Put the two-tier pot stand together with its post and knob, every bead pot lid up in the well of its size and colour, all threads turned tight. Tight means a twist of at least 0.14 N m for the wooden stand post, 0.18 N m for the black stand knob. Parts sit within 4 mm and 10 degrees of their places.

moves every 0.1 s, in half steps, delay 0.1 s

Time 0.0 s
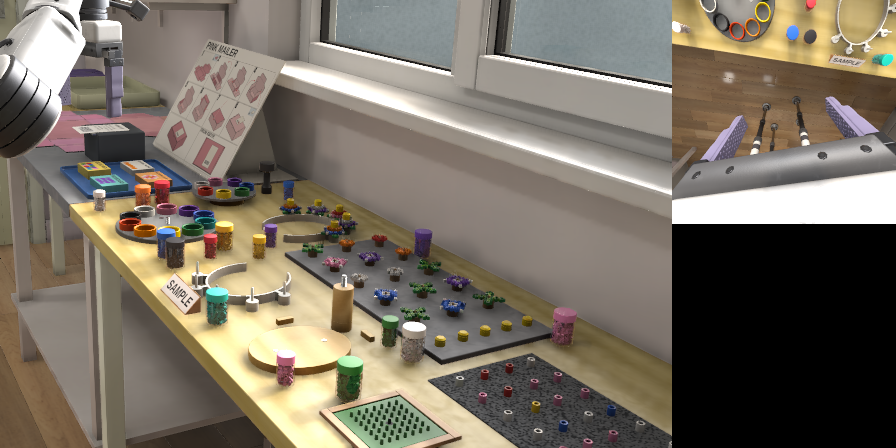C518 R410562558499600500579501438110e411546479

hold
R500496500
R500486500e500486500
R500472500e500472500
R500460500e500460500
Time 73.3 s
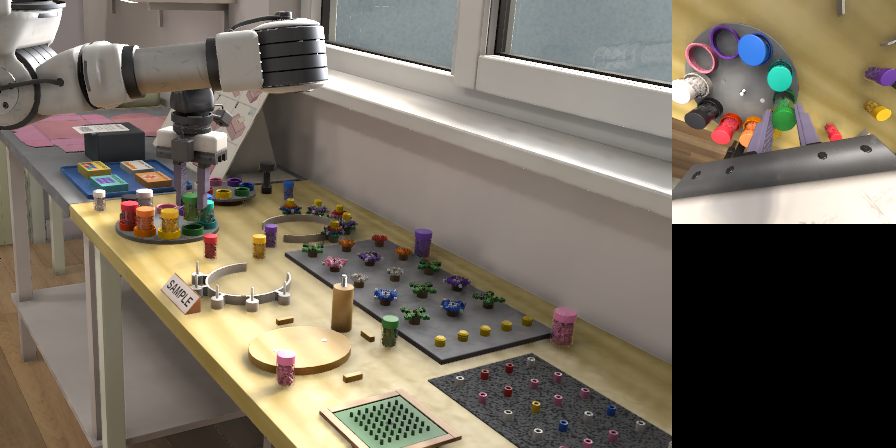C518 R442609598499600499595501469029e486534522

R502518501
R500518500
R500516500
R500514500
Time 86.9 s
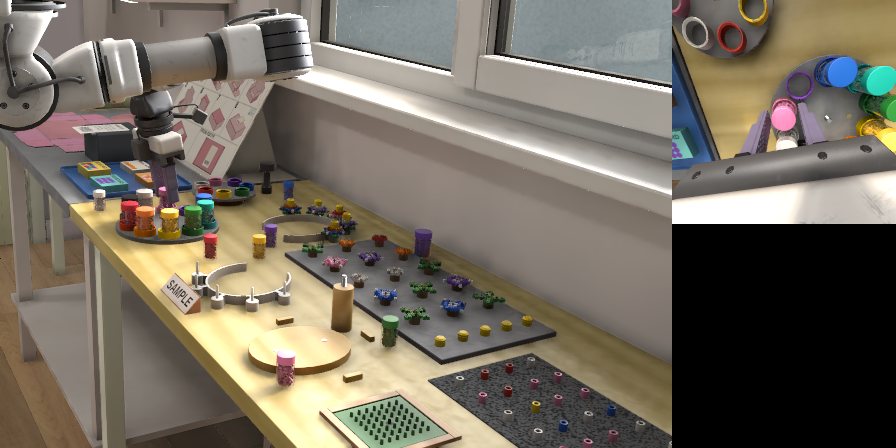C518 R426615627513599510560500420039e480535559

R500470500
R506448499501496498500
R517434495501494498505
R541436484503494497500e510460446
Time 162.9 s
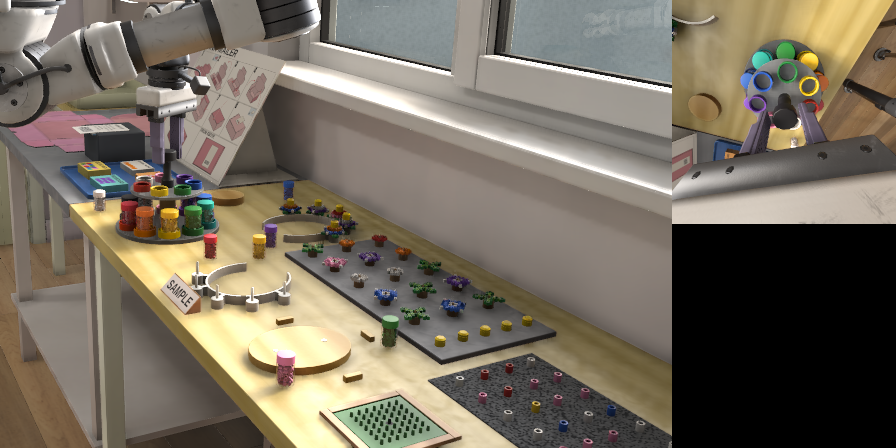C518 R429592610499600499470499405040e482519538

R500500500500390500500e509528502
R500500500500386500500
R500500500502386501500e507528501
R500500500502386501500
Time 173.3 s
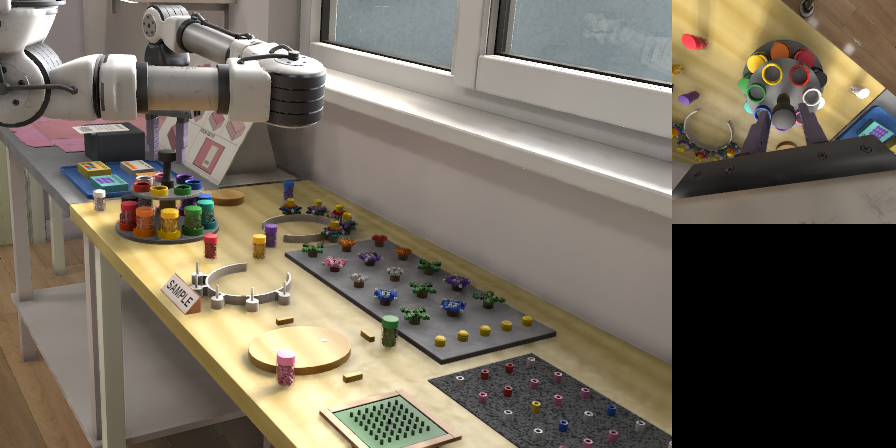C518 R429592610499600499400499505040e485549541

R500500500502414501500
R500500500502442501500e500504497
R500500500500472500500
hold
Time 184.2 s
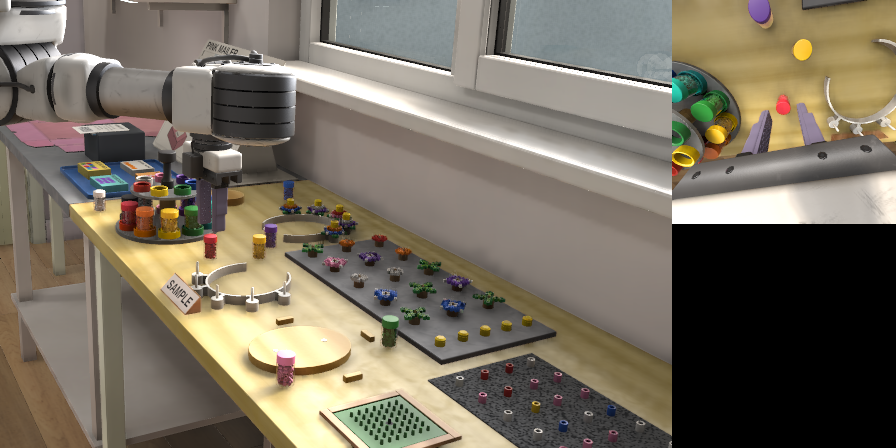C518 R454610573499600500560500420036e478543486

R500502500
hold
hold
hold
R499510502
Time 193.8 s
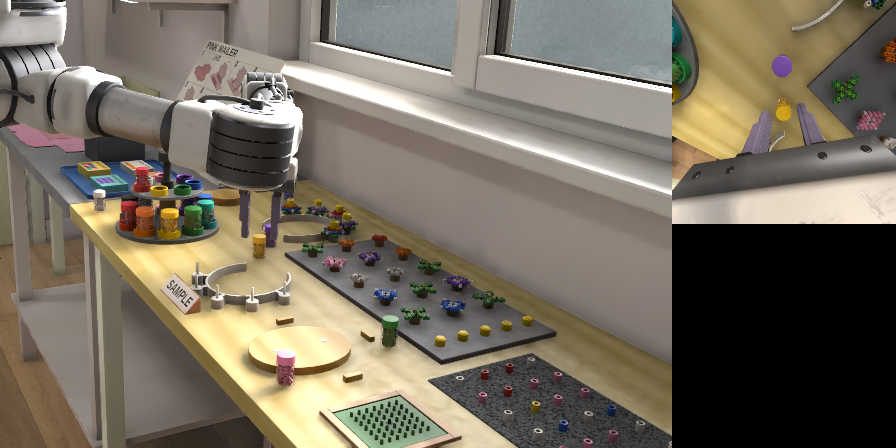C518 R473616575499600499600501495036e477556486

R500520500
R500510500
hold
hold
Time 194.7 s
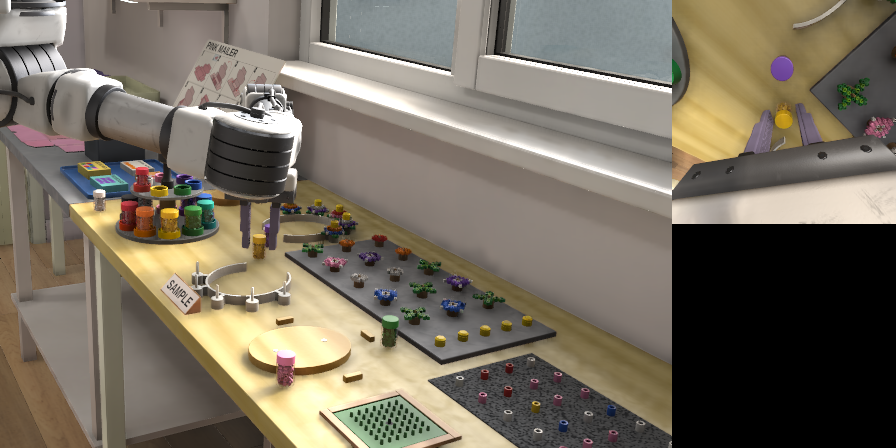C518 R473618575499600499600501495022e477558486

hold
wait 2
R500488500
R497472500500498500500e503476500
R488454506500494500500e507468508
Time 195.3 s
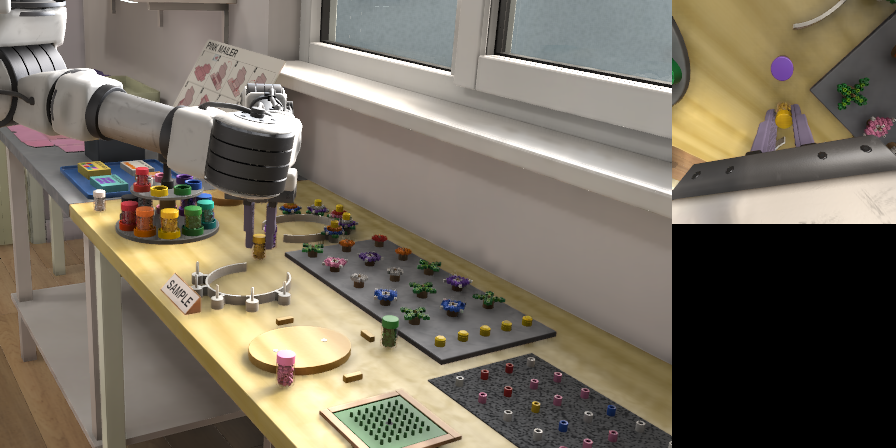C518 R473617575499600499600501495021e477556486

R473442514500490500500
R450438527500488500500
R429442537500486500500
R416450543500488500500
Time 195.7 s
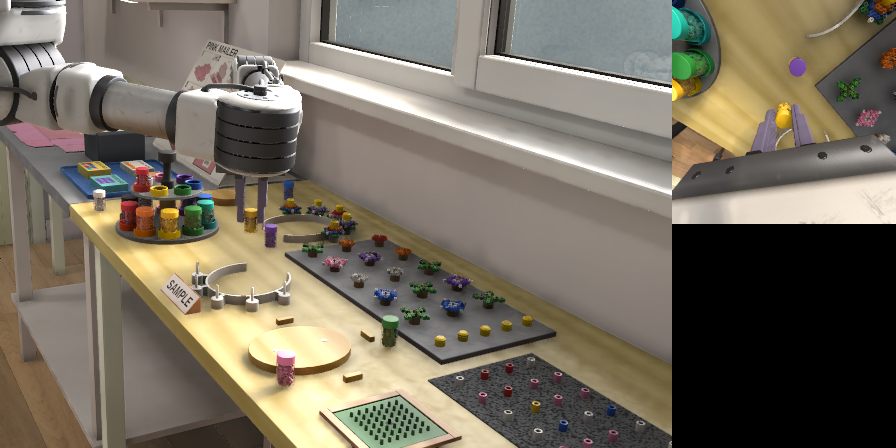C518 R465605579499600499600501503021e480550493

R412456545500488500500
R411458544500488503500
R411458544500488503500e518470592
R412462545500488500500e515464599
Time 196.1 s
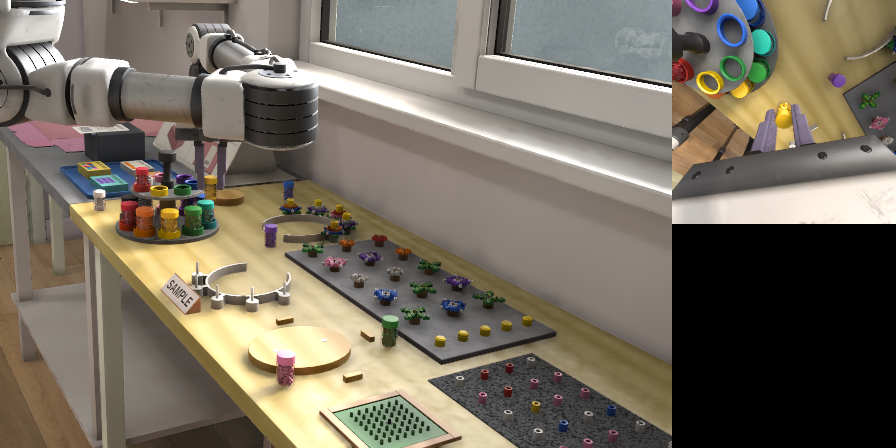C518 R447595589499600499599501511021e486545510

R415466545500488500500e509464600
R426480538502490501500
R443496529502492501500
R467514515
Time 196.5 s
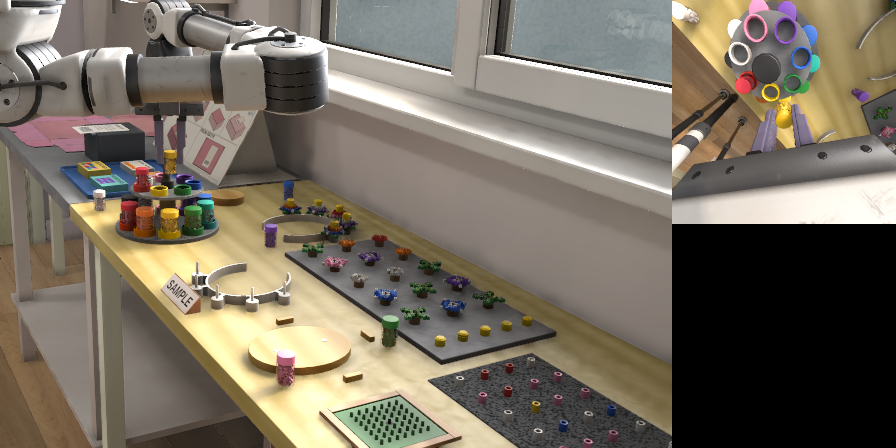C518 R430589597500600499598501519021e487539529

R488522506
R499520502
R500514500
R501508498
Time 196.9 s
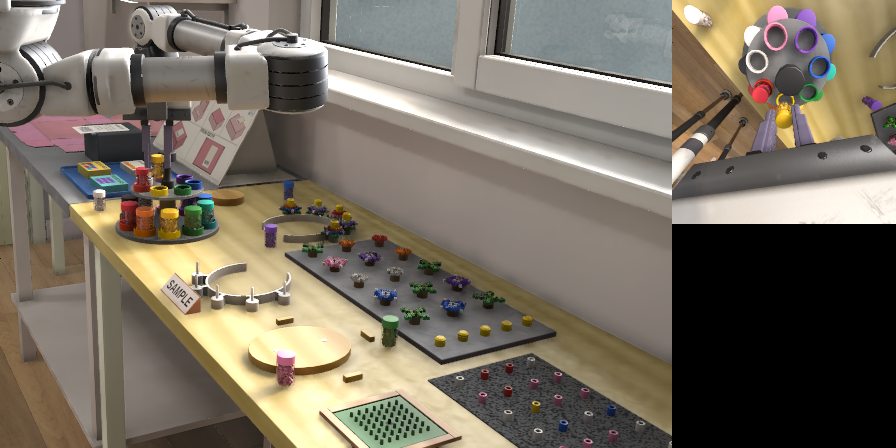C518 R427593598499600499598501521021e487541531

hold
R500502500
hold
hold
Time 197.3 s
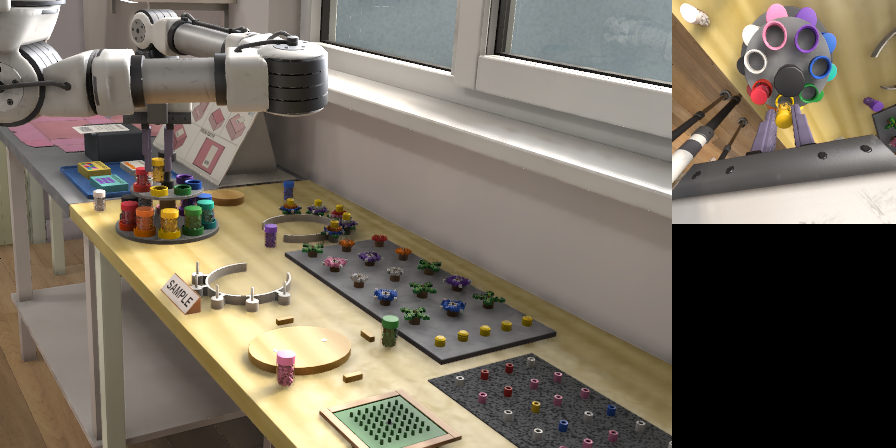C518 R427594598499600499598501521021e487542531

hold
R502506501
R503514503
R503518503
R502518501
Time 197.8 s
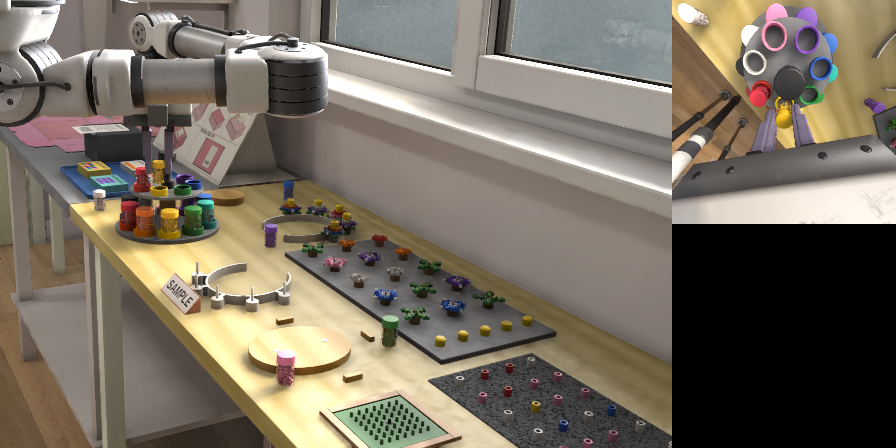C518 R428596599499600499598501521021e487543531

R500518500
R500516500
R500512500
R500508500500500500510
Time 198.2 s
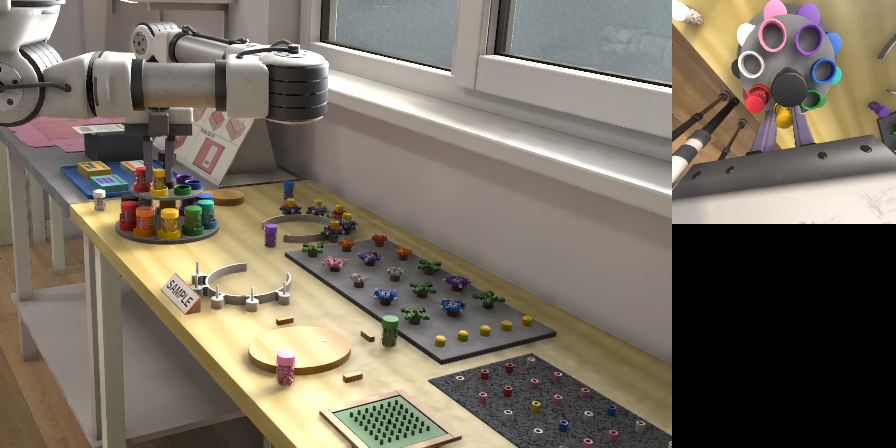C518 R428600599499600499598501521021e487545531

R500504500499500502507
hold
R500504500500500500500
hold
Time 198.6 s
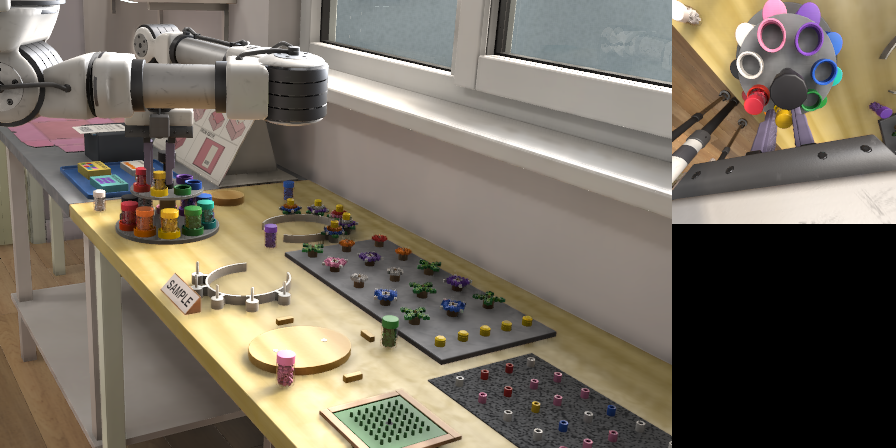C518 R428600599499600499598502521028e487545531

hold
hold
hold
R500488500
R500472500500498500500
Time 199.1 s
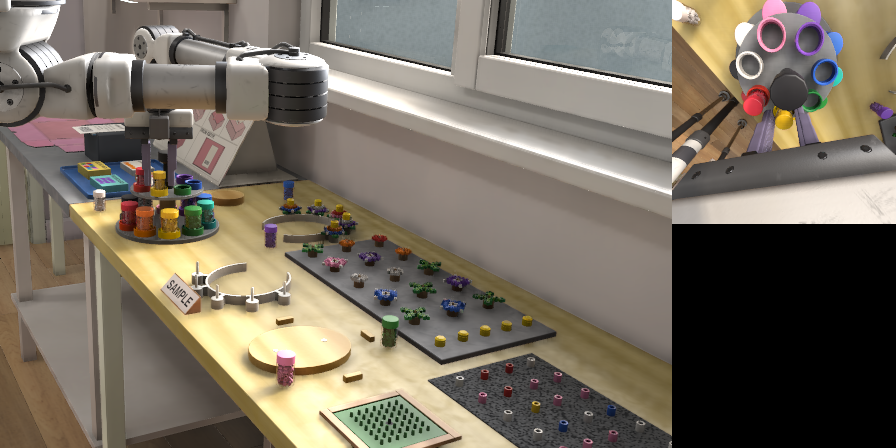C518 R428600599499600499598501521028e487545531

R499450502500496500500
R497434503500494500508e498462506
R487434513500492500500e497462523
R473448524500492500500e493464543
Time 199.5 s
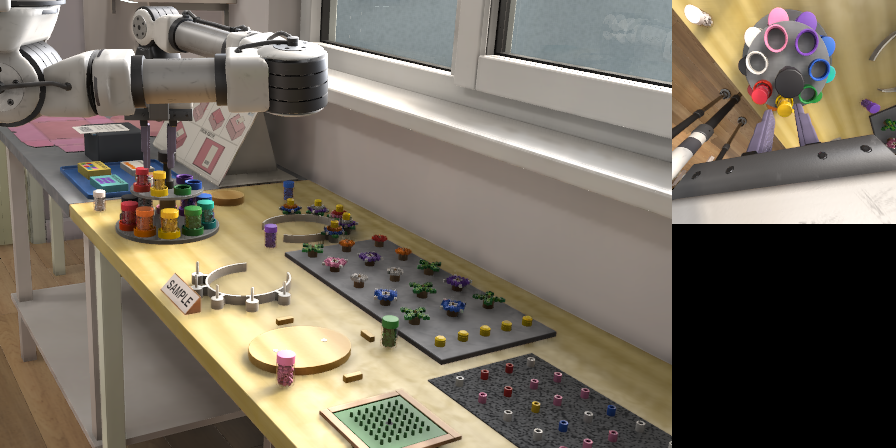C518 R427587600499600499597501525029e486538533

R453476542500494500500
R439500556500494500500
R428520563500494500500
R424532565500494500500
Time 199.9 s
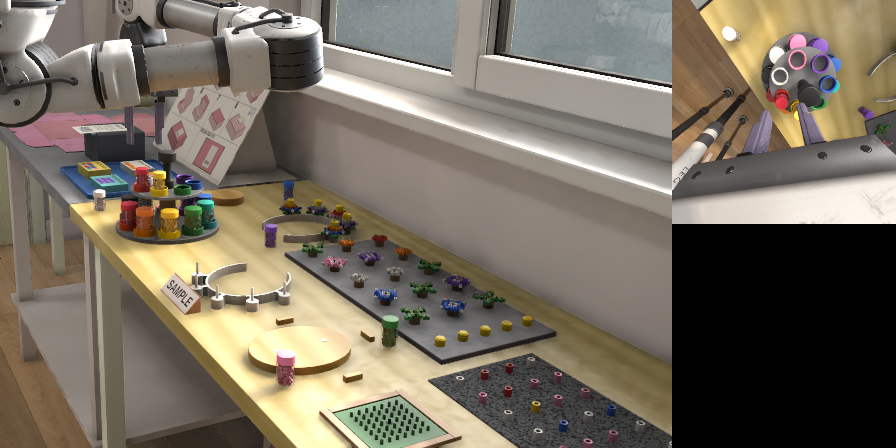C518 R417585609499600499596501529036e482535552

R424540565502492501500
R427544565502492501500e455512597
R431552560502494501500
R440560552502494501500
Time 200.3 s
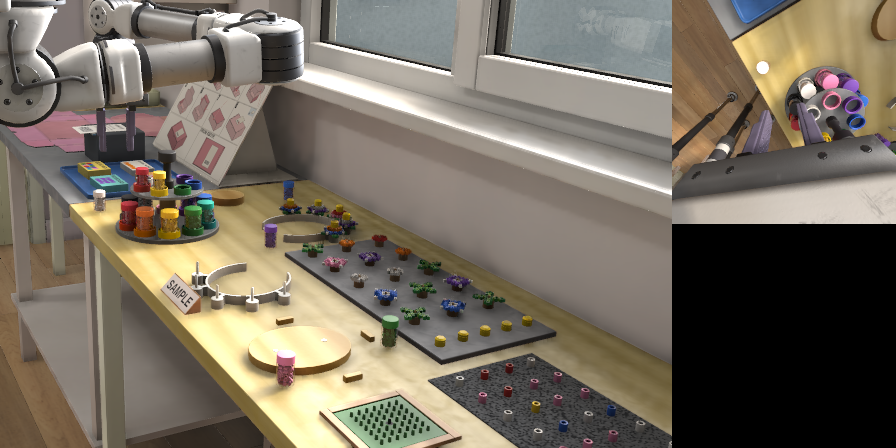C518 R401593623499600499594501534036e473538573

R458564536502494501500
R476560520
R491548508500498500500
R499534502500498500500e496514505
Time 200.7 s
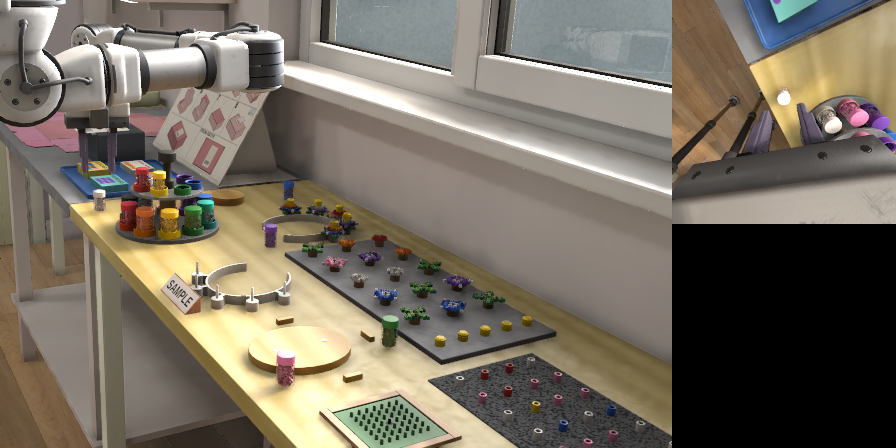C518 R393606629499600499593502537036e469545580

R500522500e500506500
R500514500e500504500
R500506500e500504500
R500502500e501500498
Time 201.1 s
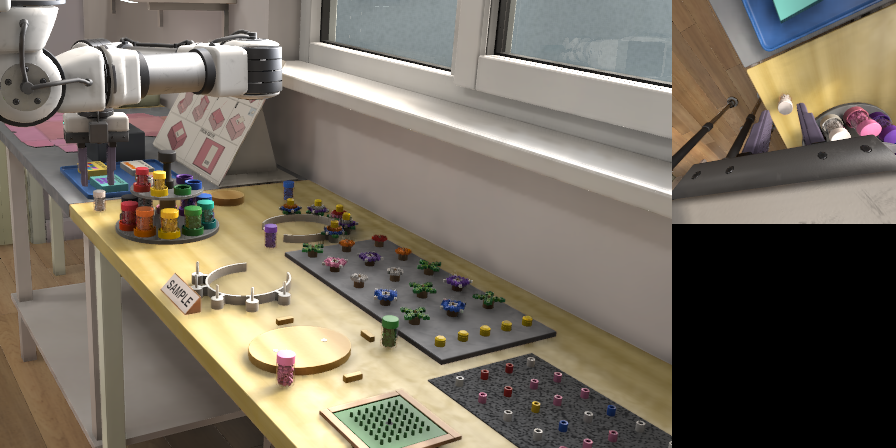C518 R393611629499600499593501537036e469546580

hold
hold
hold
hold
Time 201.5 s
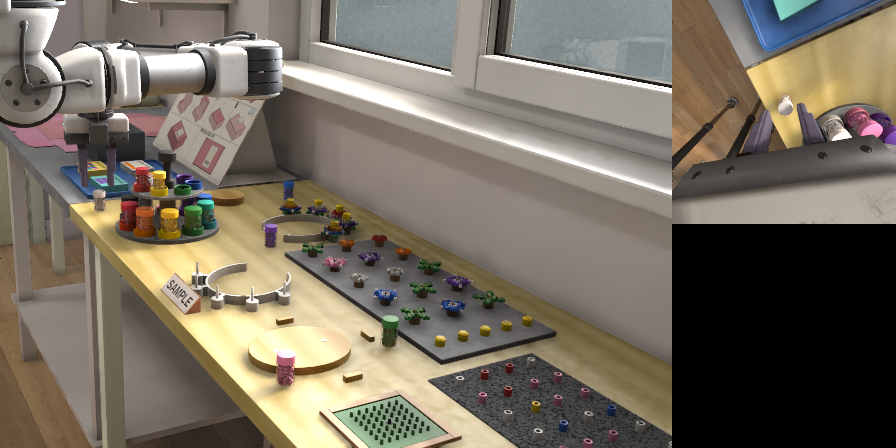C518 R393611629499600499593502537036e469546580

R502510501
R504520501
R504528501
R502530501
R500526500
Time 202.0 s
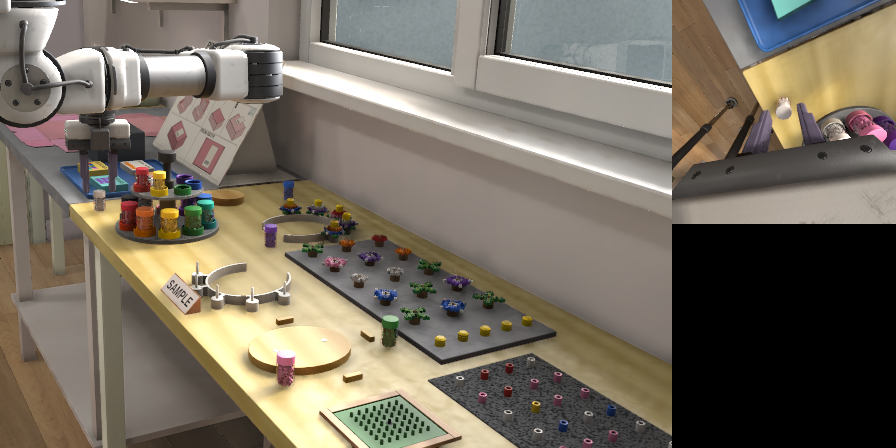C518 R394615629499600499593502537036e469549580

R500518500
R500510500
hold
R500500500
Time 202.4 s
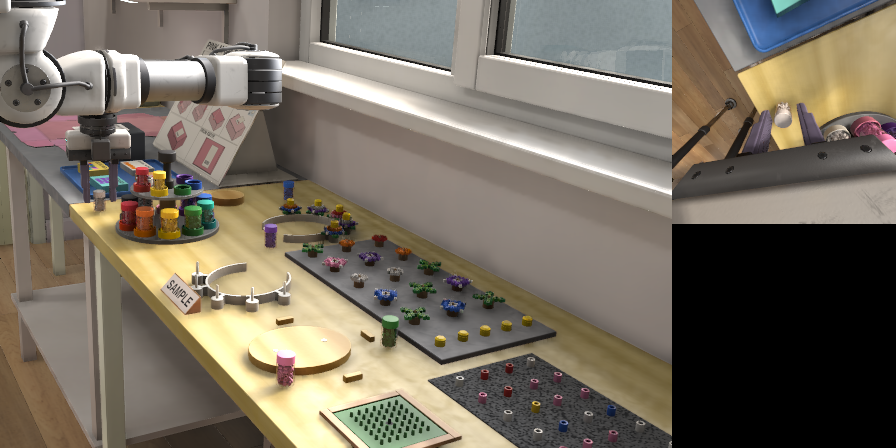C518 R394619629499600499593501537036e469551580

R500498500500500500480
hold
hold
hold
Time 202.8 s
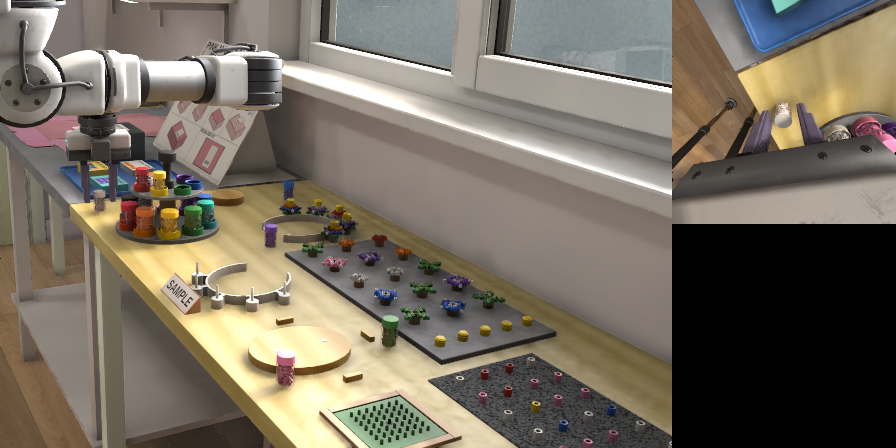C518 R394618629499600499593501537022e469550580

hold
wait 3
R500490500
R500478500
R505460497e507472495
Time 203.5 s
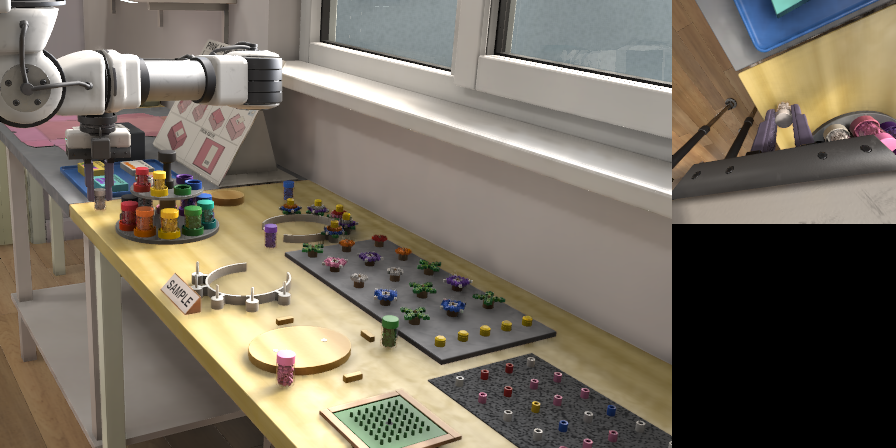C518 R394616629499600499593501537021e469550580

R513448493
R529438483
R544434471
R555434464
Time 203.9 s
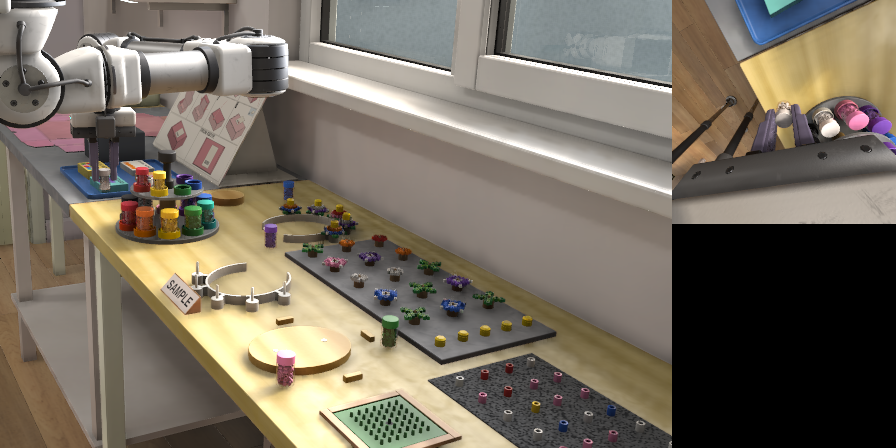C518 R399604626499600499593501537021e473543574

R561438459e537466429
R562444458
R561452459
R555468464
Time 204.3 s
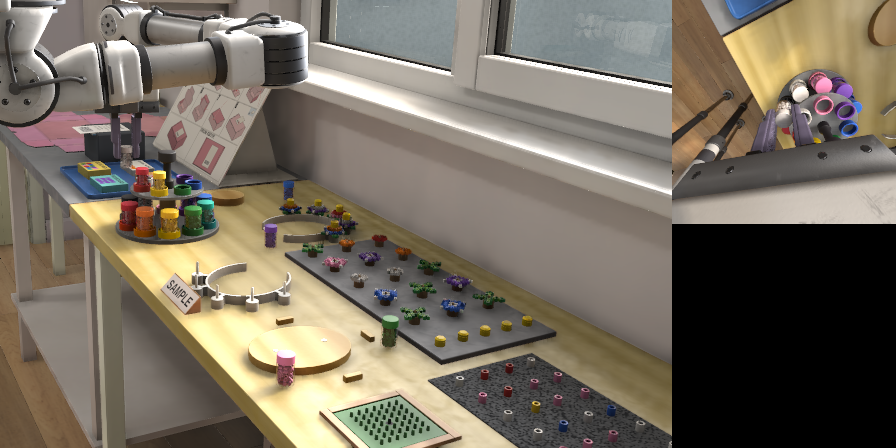C518 R412591617499600499593502537021e480537558

R544486471
R523506485
R507520495
R500522500
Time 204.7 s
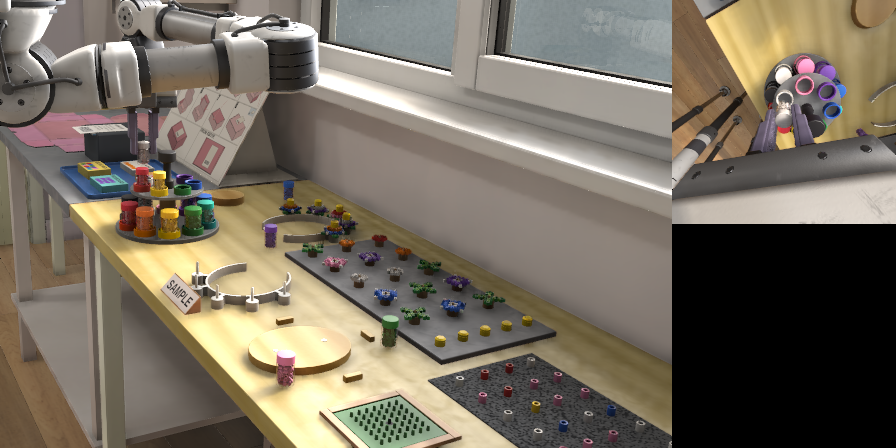C518 R418592613499600499593502537021e483538551

R500514500
R500508500
hold
R500502500
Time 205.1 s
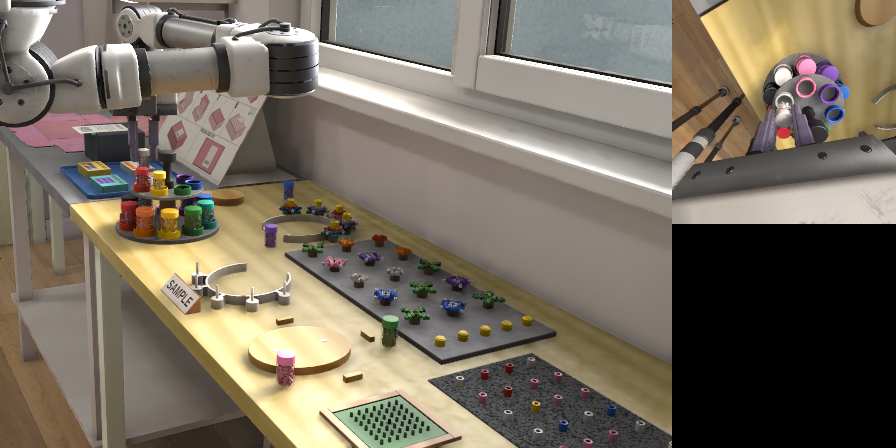C518 R418594613499600499593501537021e483539551

hold
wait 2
R500506503
R500514503
R500518500e500502500
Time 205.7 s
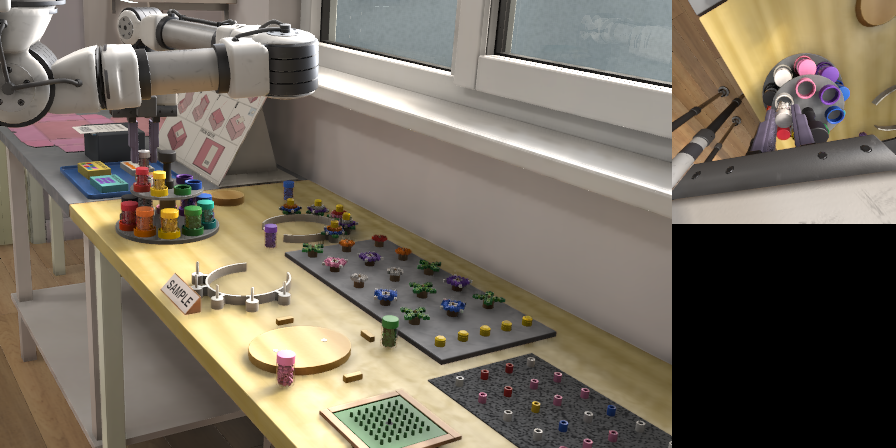C518 R418595614499600499593502537021e483540551

R500518500
R501516498
R500516500
R500512500
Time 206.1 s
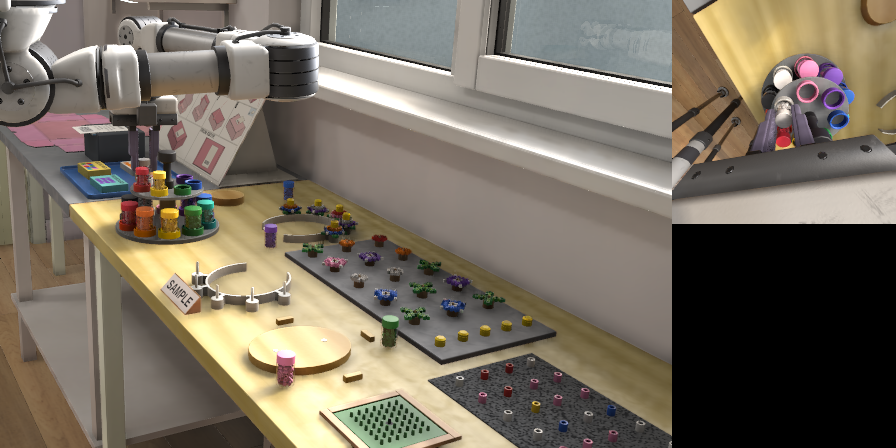C518 R418599614499600499593502537021e483541551

R500508500500500500510
R500502500500500500507
hold
hold
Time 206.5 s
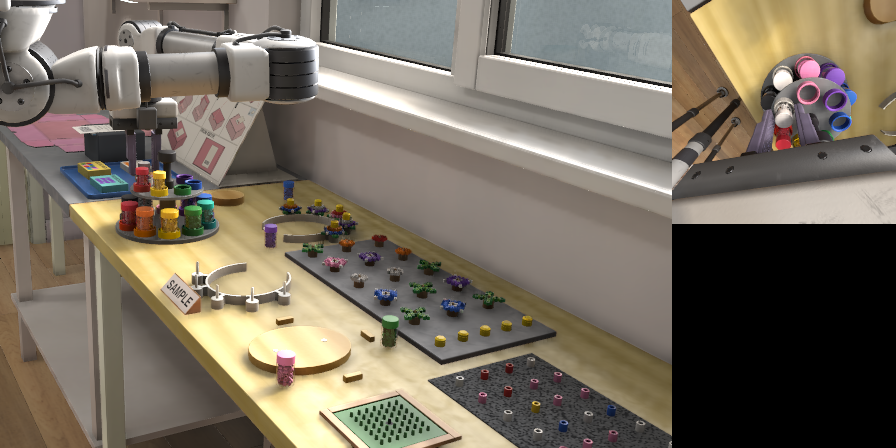C518 R418600614499600499593502537029e483542551

R500500500
hold
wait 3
R500488500
R502472501
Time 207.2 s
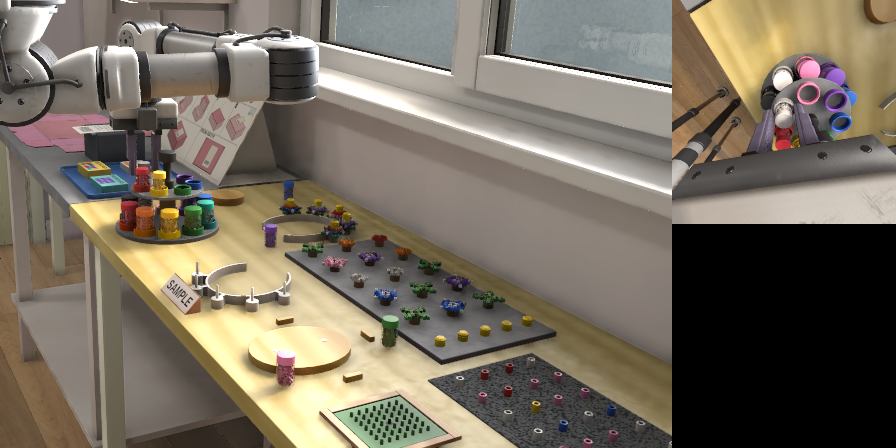C518 R418599614499600499593502537028e483541551

R505452504
R509440508500498500508
R529446521500496500500e497474497
R551464539e499480494
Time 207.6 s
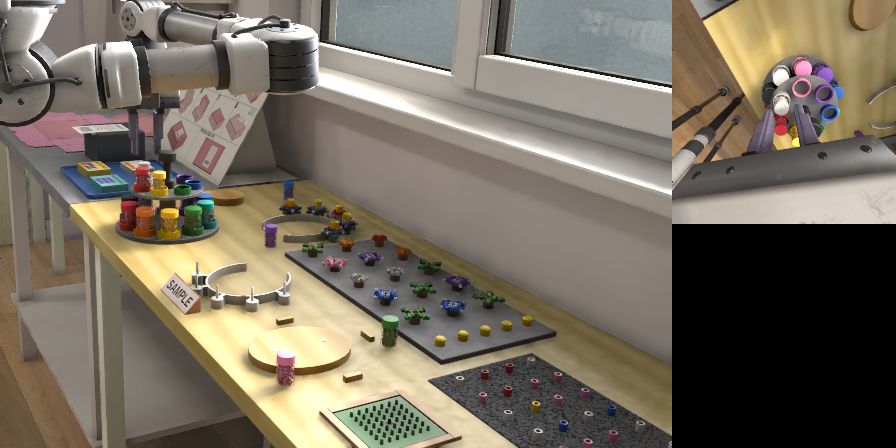C518 R421588616499600499592501539035e483537551

R568488553500498500500e501494496
R577508560500498500500
R581520563500498500500
R582526564501496498500
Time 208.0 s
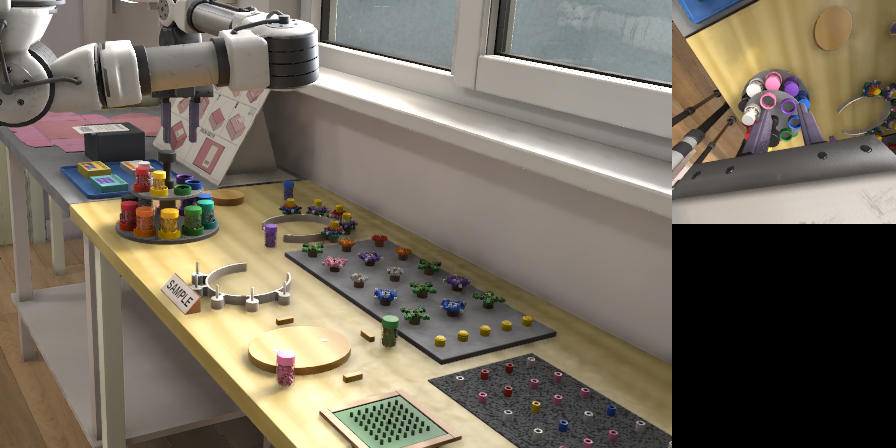C518 R437588628498600499592502540036e483538551

R583526562e496516517
R583526562501498498500e493510525
R582526564501498498500e490512531
R581528563500496500500e489516532
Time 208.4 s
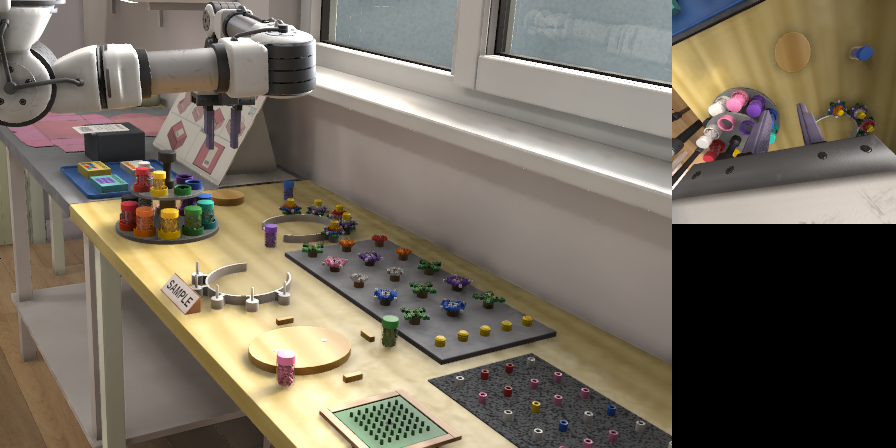C518 R454594641498600499591502542036e482541556

R581528563e486514540
R582528564501498498500e483510540
R581530563e479514548
R576530559501498498500e476514552
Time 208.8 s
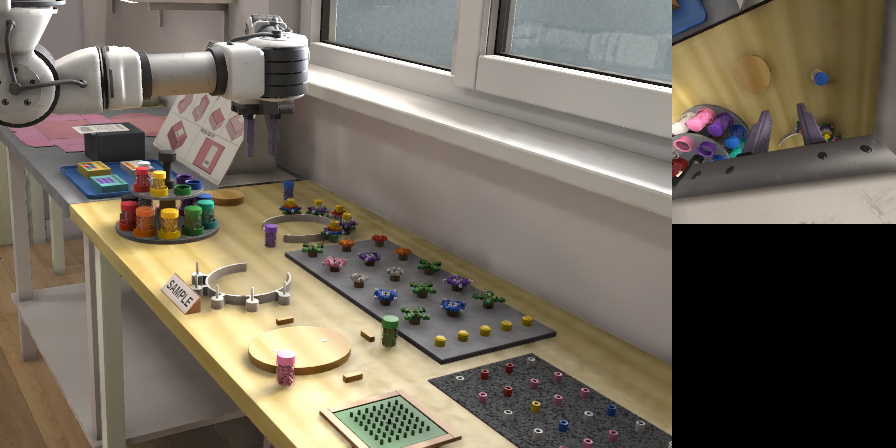C518 R473600656498600499590503544036e478544565

R561536549501496498500
R544538535
R523534519
R507530508
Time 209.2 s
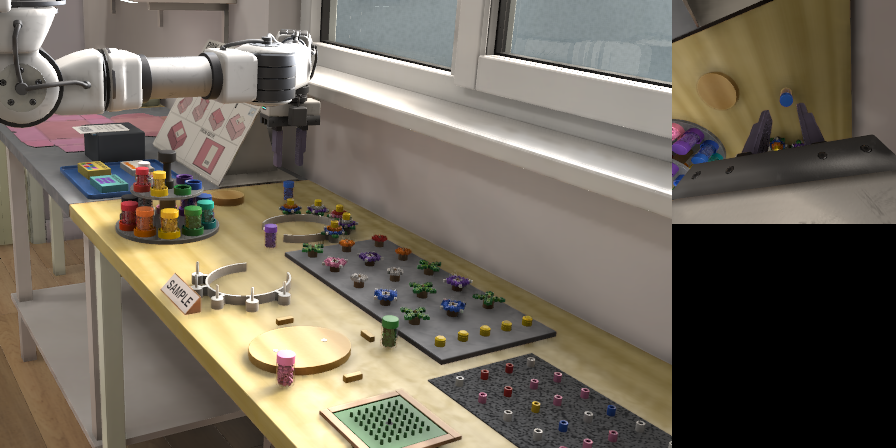C518 R481608662498600499589502545036e474547572

R500522503
R500514500
hold
R500504500
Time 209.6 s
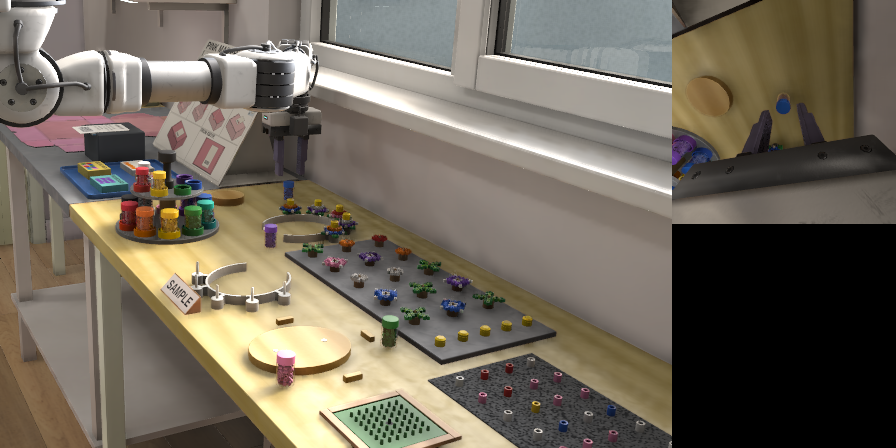C518 R481610662499600499589502545036e474549572

hold
hold
hold
R498510499
R498520499
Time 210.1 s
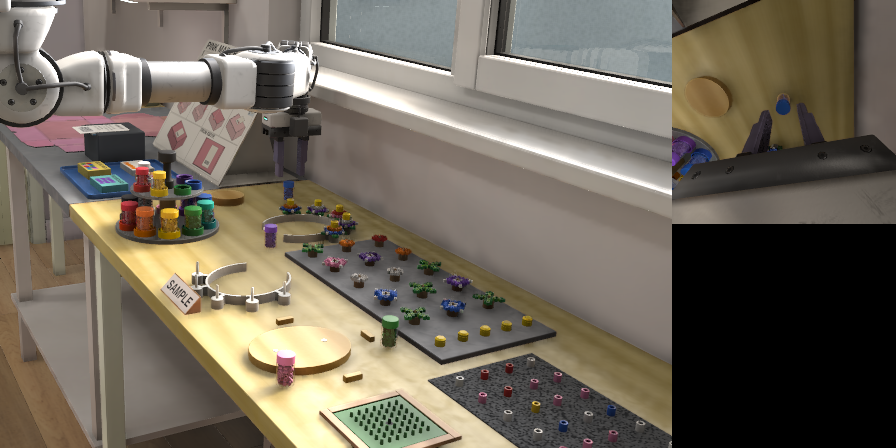C518 R481610662499600499589501545036e474550573

R500530500
R500534500
R500530500e499508502
R500520500
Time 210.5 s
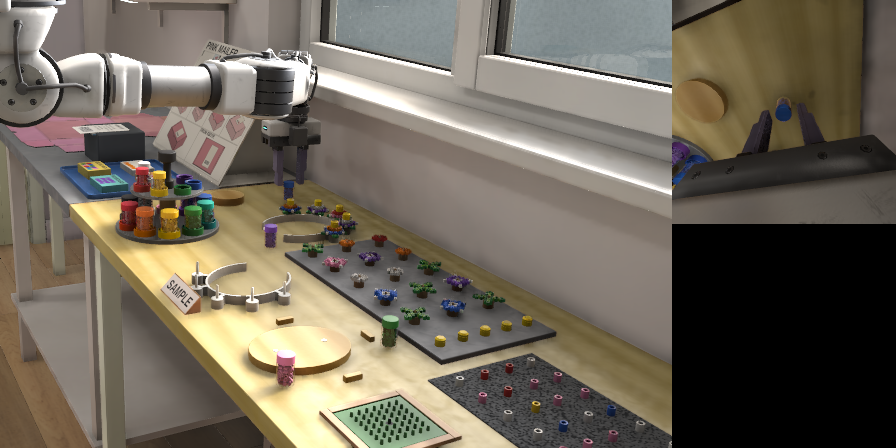C518 R481618662498600499589502545036e474553573

R500508500
hold
hold
R500500500500500500480
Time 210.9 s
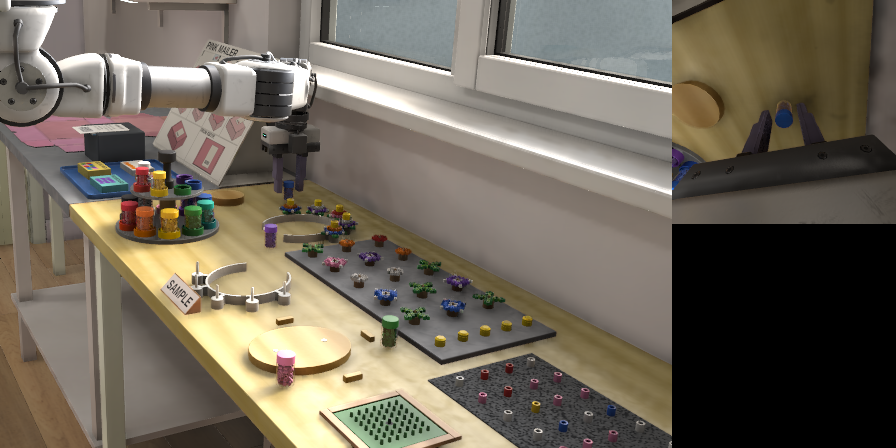C518 R481619662499600499589502545036e473553573

hold
hold
hold
hold
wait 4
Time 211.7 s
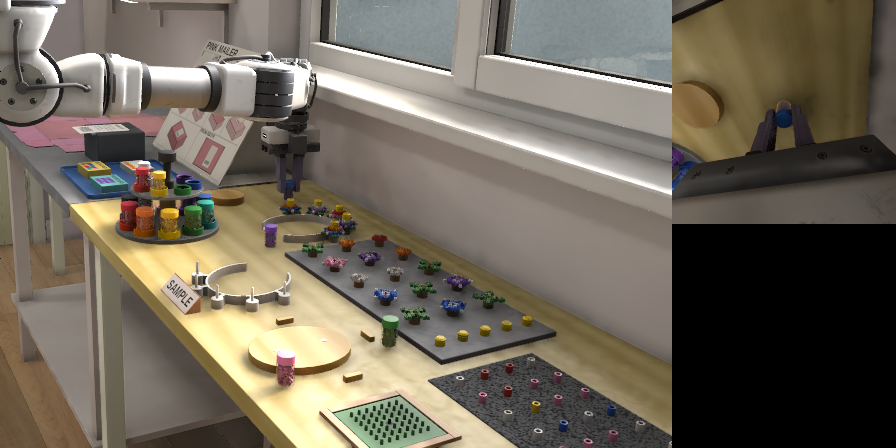C518 R481619662499600499589502545021e473553573

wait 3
R500486500500498500500
R500470497500494500500
R490452487500490500500
R479442472500486500500
